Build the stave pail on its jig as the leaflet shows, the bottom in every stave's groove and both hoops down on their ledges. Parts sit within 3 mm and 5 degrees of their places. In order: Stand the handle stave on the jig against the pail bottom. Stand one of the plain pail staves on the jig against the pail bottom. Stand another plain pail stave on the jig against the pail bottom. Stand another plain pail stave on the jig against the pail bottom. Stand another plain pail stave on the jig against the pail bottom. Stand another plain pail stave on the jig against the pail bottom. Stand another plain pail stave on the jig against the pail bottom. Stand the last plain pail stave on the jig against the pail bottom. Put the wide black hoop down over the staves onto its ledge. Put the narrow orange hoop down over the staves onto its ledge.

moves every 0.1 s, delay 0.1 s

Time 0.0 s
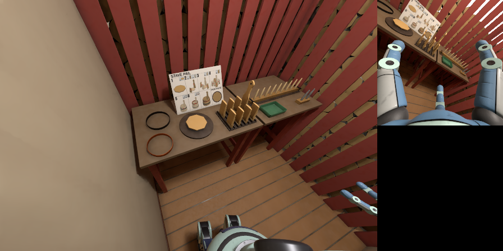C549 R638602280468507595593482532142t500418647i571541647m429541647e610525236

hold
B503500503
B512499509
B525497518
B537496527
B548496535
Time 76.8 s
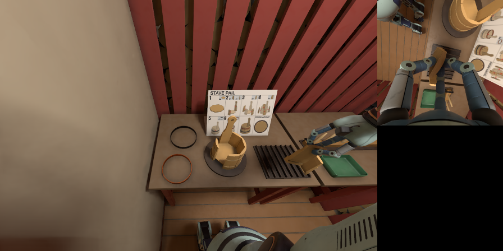C549 R610598310470595503514501599008t500483647i508505645m493505645e564510255

R453501492499456501500
R453500496499456501500
R452500500500456501500
R453500504500457500500
R453500507500457500500
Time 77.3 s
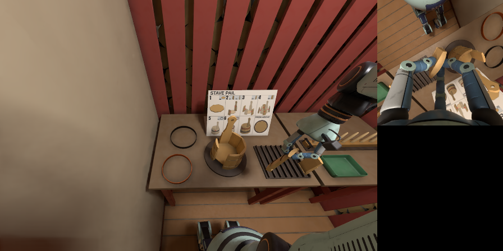C549 R585598305477595480437501578008t500483647i508505645m492505645e555507249

R454500511500458501500
R455500513500458501500
R454500515500457501500
R454500515500458501500
R455501515500458501500
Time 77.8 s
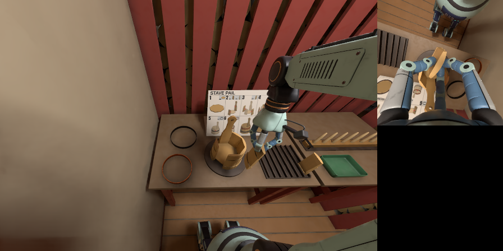C549 R560598311500595470400502506008t500483647i508505645m492505645e552507248

R455505515500458501500
R459515516500463501500
R465526515500469501500
R477535512500477501500
R489540508500485501500
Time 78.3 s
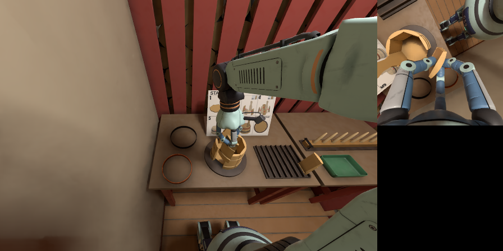C549 R537604319521595477422502437008t500483647i508505645m492505645e548509257

R498542505501492501500
R502542504501497501500
R504541503
R504539503
R503533503
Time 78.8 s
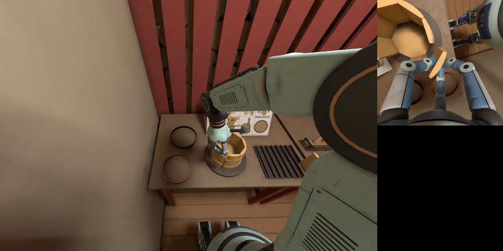C549 R535629322523595480432501426008t500483647i508505645m492505645e543515272

R502524502
R501512501
hold
hold
hold
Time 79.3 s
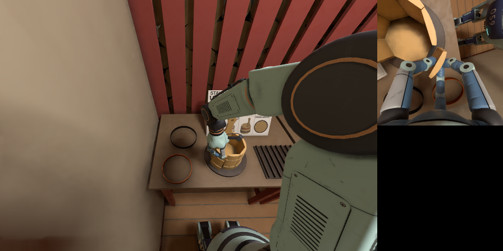C549 R536637323523595480432501426008t500483647i508505645m492505645e542517276

hold
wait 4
R501503501500499500500
R502506502500498499500
R504506503500498499500
R504505505
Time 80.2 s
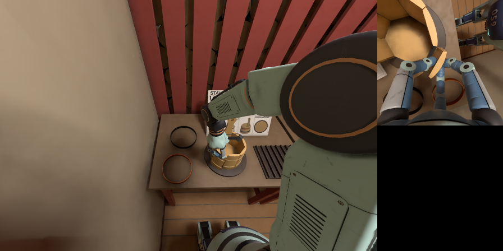C549 R536639323524595481433501425008t500483647i508505645m492505645e542518276

R505503505500499499500
R505502505
R503501504
R502501503
R502500502
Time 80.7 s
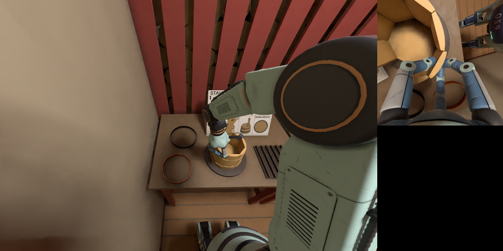C549 R539640326525595481435502424008t500483647i508505645m492505645e542519279

R502500502
R501501502
R501501501
R500501500
Rt500511495i498495498m502495498
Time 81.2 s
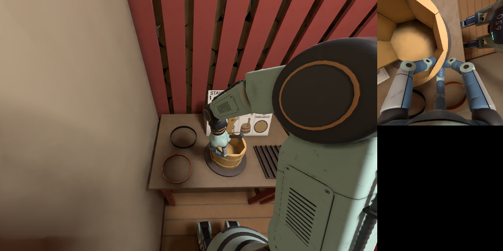C549 R540641327525595481435502424008t500483647i508505645m492505645e542520280

Rt500504498i500498499m500498499
Rt500499500i501500500m499500500
Rt500497500i503501500m497501500
Rt500495500i505502500m495502500
Rt500489499i515508501m484508501
Rt500491500i514507502
Rt500496500m489505502
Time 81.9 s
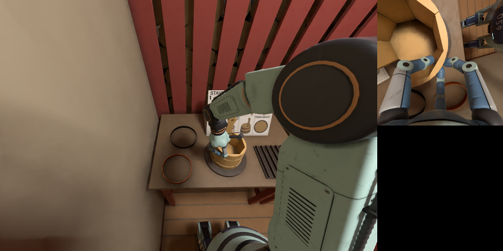C549 R539641327525595481435502424021t500476647i513509645m487508645e542520280

Rt500501500i504502501
hold
hold
hold
R498488501
R498475500500501500500t500499500i502501500m499501500
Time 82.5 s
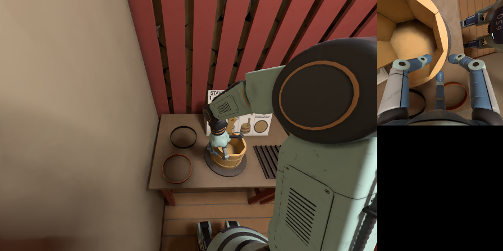C549 R539641327525595481435502424038t500473646i523514647m476514647e542520280

R503466493501504500500
R511462484502509499500
R524464475504520497500
R535471470506531495500
R539479473507539494500
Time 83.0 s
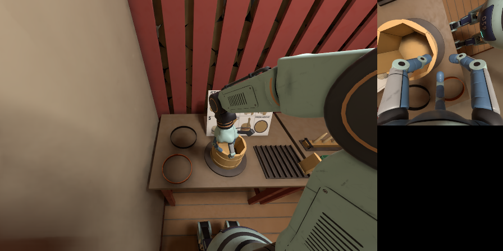C549 R544624321524595481423506436041t500472646i525515647m475514647e547512265

R539485479507542494500
R540489485507544493500
R541492489507545492500
R543495492506544492500
R543497494505543492500
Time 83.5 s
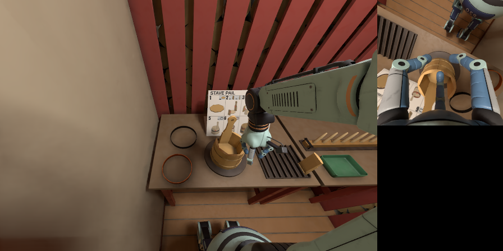C549 R566615310518596478403520510041t500472646i525515647m475514647e552508250

R543499497505543491500
R543500498505544491500
R544500498505544491500
R544500498504544490500
R544501499503544490500
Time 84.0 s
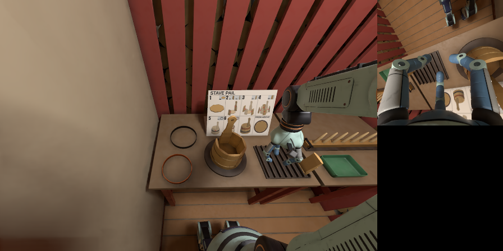C549 R589614308512596476446527579041t500472646i525515647m475514647e555508254

R544502499503544490500
R543503501503543490500
R543504502502543490500
R544505504502543490500
R543507506501543489500
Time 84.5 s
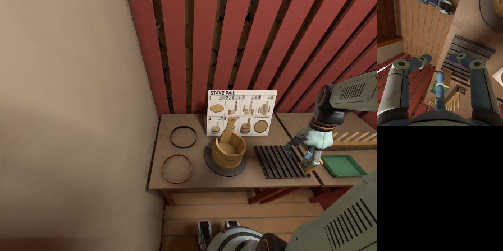C549 R613615308507596472528525593041t500472646i525515647m475514647e565512263

R542509508500543489500
R541511510500543489500
R542513513500542489500
R545516517500541489500
R546519519500534490500
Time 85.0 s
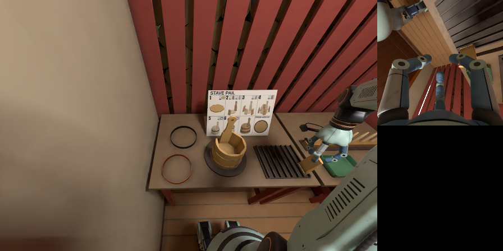C549 R638621314501595469593511535041t500472646i525515647m475514647e585525279

R543521520500524493500
R533517517500513496500
R523512513500506497500
R511506507
R503502502
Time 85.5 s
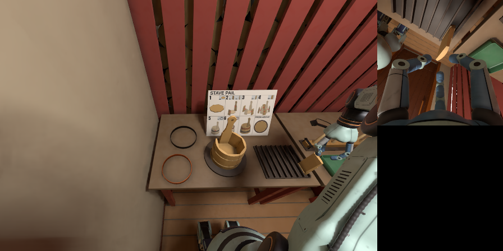C549 R655629322499595469600502503041t500472646i525515647m475514647e597538286

hold
hold
hold
hold
hold
R500506499
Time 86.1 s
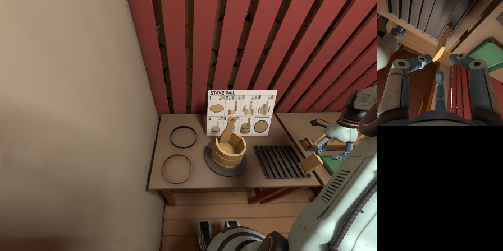C549 R656630323500595469600501503041t500472646i525515647m475514647e598538286

R500513498
R500517497
R500518497t500505500i496497500m504497500
R499517497
R499514498i496497500m504497500
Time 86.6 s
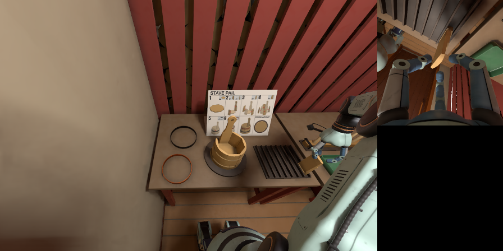C549 R656638322500595469600501503037t500474647i524514647m477513647e599540287

R500510499t500502500i496498499m504498499
R500506499t500506498i492495497m508496497
Rt500502499i497499499m503499499
R500501500t500499501i501501501m499501501
Rt500502502i499499502m501499502
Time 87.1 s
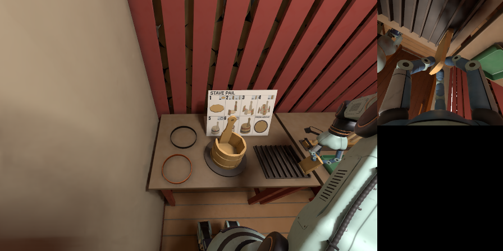C549 R656641321500595469600501503023t500480645i517510645m484510645e600541288

Rt500503501
Rt500505500i496498500m504498500
Rt500506500i495497500m505497500
Rt500506500i495497500m505497500
Rt500500499i499500500m505497500
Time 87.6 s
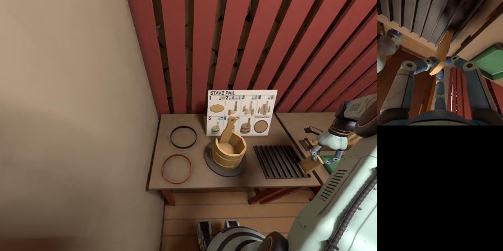C549 R656642321500595469600501503017t500484647i515509647m486508647e600541288

Rt500505497i495497497m505497497
Rt500509495i490494494m509494494
Rt500513494i487491492m511492492
Ri490492494
Rt500513494i494492496m507491495
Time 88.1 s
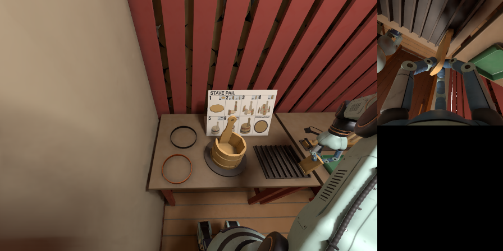C549 R656642321500595469600501503009t500484647i507507644m492507645e600541288

Rt500512495i496492497m505491496
Rm504491496
R500498500i497491496m504490496
R500489500
R500479500
R499474499t500513493i498491496m503490496
R495473499500499500500
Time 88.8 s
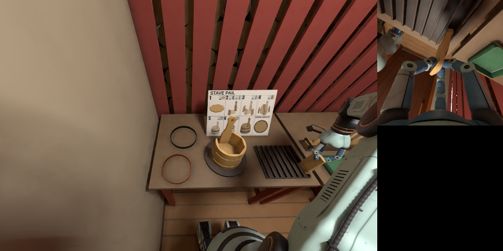C549 R656637321500595469600501503008t500484647i508507644m492507645e599539287

R480478498500498500500
R462486496500496500500t500514493i499491497m502490496
R450493494500492500500
R445498493499488500500
R444500493499484501500i500491498m501490497
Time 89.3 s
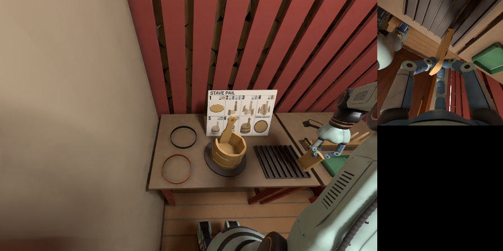C549 R642627319503595470599501511008t500483647i508506644m492506644e587528282

R444501493500480501500
R444501493500477501500
R443500493500475501500
R443500493500475501500
R443501493500474501500
